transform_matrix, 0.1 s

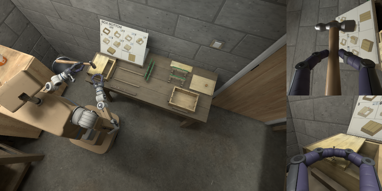R 433 -45 91, 82 57 0, 57 -82 0, 0, tips 0 -6 130, 0 5 130. L 408 6 270, 79 -60 13, 12 -5 -99, 15, tips 0 15 145, 0 -17 146. Base. Camera -14 -662 1385, 29 12 -95, 35 -94 -1
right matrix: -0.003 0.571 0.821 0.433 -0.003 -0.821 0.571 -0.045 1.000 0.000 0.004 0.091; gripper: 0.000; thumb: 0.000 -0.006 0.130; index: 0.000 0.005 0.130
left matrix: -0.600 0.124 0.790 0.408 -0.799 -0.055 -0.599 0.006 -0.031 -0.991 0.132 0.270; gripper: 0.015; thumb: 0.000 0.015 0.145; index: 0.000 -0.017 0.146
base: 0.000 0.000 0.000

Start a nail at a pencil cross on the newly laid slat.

right matrix: -0.002 0.571 0.821 0.433 -0.003 -0.821 0.571 -0.045 1.000 -0.001 0.003 0.087; thumb: 0.000 -0.003 0.128; index: 0.000 0.000 0.127
left matrix: -0.600 0.126 0.790 0.408 -0.799 -0.059 -0.598 0.006 -0.029 -0.990 0.137 0.271; gripper: 0.001; thumb: 0.000 -0.011 0.131; index: 0.000 0.021 0.123
